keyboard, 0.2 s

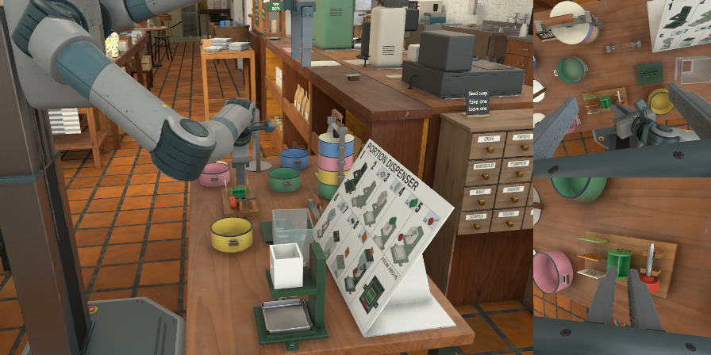R -87 514 1296, -4 88 48, 8 48 -87, 17. L 87 166 1266, 0 100 0, 13 0 -99, 128. Base. Camera 624, -1 37 93, 100 2 0

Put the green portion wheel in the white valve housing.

R> a1 f13 w4 i1 q1
